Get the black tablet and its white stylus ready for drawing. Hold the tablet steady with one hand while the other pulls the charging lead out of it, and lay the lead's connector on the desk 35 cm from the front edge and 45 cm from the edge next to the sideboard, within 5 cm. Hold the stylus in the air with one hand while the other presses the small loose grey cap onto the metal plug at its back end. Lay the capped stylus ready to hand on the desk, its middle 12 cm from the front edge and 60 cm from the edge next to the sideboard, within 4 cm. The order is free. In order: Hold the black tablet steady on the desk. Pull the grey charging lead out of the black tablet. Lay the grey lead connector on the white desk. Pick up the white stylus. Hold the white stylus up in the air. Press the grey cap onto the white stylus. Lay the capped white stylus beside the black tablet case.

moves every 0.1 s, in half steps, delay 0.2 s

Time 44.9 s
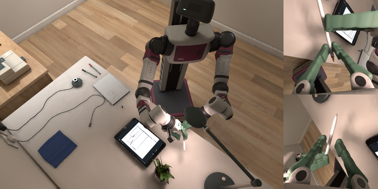C560 R548734321559576474424564511027e498727380 L551738333438575476423436500007e610730389

R413508564508528519500
R409526569511534522500
R408530571512536524500
R409532572513536525500
R408532573513536525500
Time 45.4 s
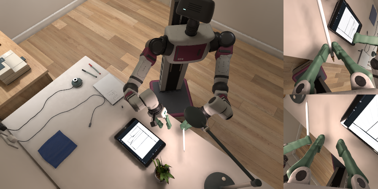C560 R526735336539586466420550534033e481729389 L551737334438575476423436500007e610730389

R408530573512536524500
R408530573512536524500
R408530573513534525500
R408530573513536525500
R408530573512536524500
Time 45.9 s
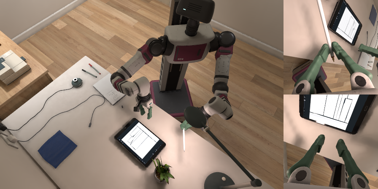C560 R500743356507594467429527564033e462725405 L551737334438575476423436500007e610730389

R406528575512536524500
R412526572512534524500
R421526565511530522500
R439526545508522516500
R461528522505512509500
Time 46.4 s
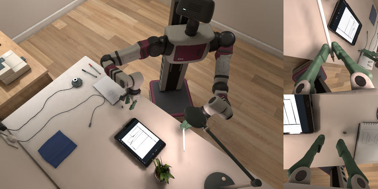C560 R476751376476595480450506586033e448711426 L551737334438575476423436500007e610730389

R481522508503506503500 L500500500
R494510502
R500502500
hold
hold
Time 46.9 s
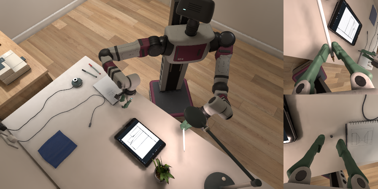C560 R468757380469594485458500591033e445705433 L551737334438575476423437500007e610730389

R496512498
R490526498500500500489
R489530496
R489530496
R493526498
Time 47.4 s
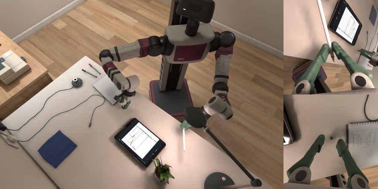C560 R467760380469594486458500591033e446708433 L551737334438575476423436500007e610730389

R494518499
R497510500
hold
hold
R500498500501500502478
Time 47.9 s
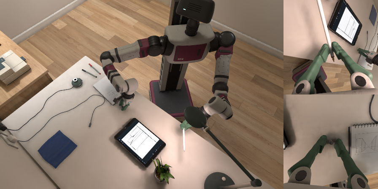C560 R465766379469594485458500591022e446713434 L551737334438575476423436500007e610730389

hold
hold
hold
hold
hold
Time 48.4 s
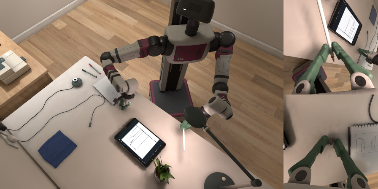C560 R465765379469594486458499591014e446713434 L551737334438575476423436500007e610730389

hold
hold
hold
hold
hold
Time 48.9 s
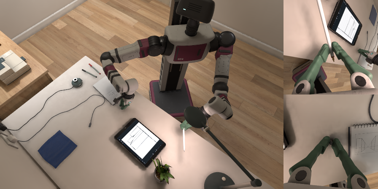C560 R465765379469594486458499591007e446713434 L551737334438575476423436500007e610730389

hold
R502480499499498498500 L495490509511494504500
R505456493499494498500 L487476521522486508500
R520434483495484497500 L480462535535478508500
R538420471492472494500 L471450547546472512500
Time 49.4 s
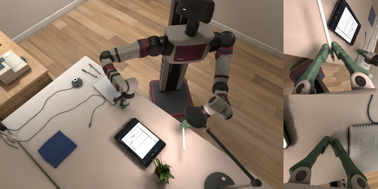C560 R466762379469594485457500590007e446711434 L550736335438575478424435494007e610730389

R556416461488458492500 L467444551553468514500
R571416454482446491500 L465442552557464515500
R578416459481440492500 L465440555558464514500
R580412465478438495500 L465438555558464514500
R582410474476438496500 L465440552553468514500
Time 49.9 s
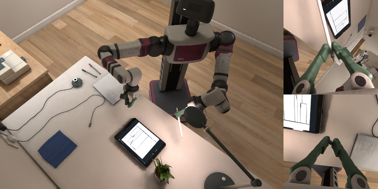C560 R479740370484593467428512568007e446697430 L541722348433574494441442444007e606722387

R583408484476438499500 L468444547544472513500
R581408495473438502500 L477454535530482509500
R579406502470438504500 L485466523514492504500
R580406512469440507500 L493480514
R576408520468442508500e508472509 L498492504
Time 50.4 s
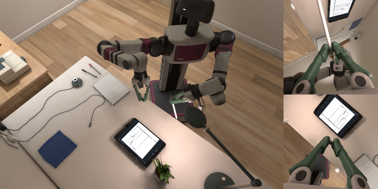C560 R501716366510582444403521514007e448686429 L533707360426567505463466414007e601716386

R574412527466442510500e509454529
R569418534468444511500e506474513
R559438531471454509500e500512474 L501498502
R546466519478464508500e501534450
R532496497487478506500e508552416
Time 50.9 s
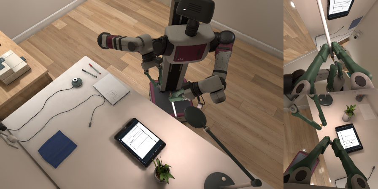C560 R520692374535566434409507459007e450677433 L533705361426567504464466413007e600714386

R523516484494490502500e516558406
R518520480
R513516484
R506508492499502498500
R503502497
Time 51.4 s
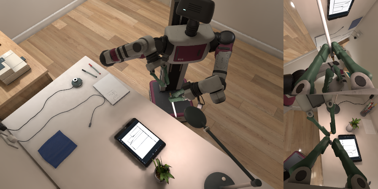C560 R527693372543562434416500446007e453689414 L533706361426567504464466413007e600714386

hold
hold
hold
R505498491501502504500
R513494484502502506500
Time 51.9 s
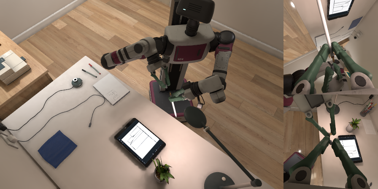C560 R528693371543561433415500447007e454691410 L533705361426567504464466413007e600714386

R518494480
R514498483
R506500492
R502502499
R502504499500500500500
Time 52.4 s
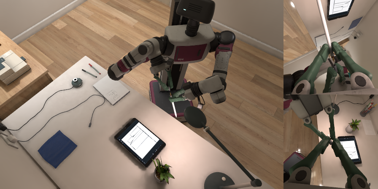C560 R531693367540563434415499447007e463696396 L533706361426567504464466413007e600714386

hold
hold
hold
hold
R500500500
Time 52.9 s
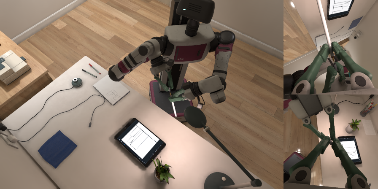C560 R531693367540563434415499447007e464697395 L533706361426567504464466413007e600714386

R500502497
R502506496
R503506497
R503504497
R503504497
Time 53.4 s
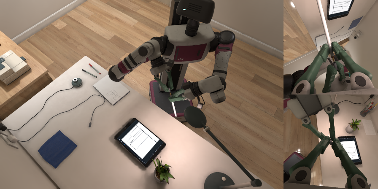C560 R531694366540563434415499447007e464697395 L533705361426567504464466413007e600714386

R502506499
R500506497
hold
hold
hold
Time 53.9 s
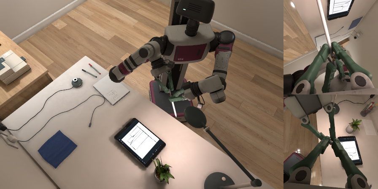C560 R531695365540563434415499447007e465699395 L533706361426567504464466413007e600714386

R503506497
R505514493
R506516492
R505514493
R505512493
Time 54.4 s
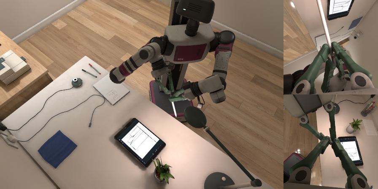C560 R532697364540563434415499447007e465701394 L533706361426567504464466413007e600714386

R505514493
R503512495
R503512495
R502510496
R502506499
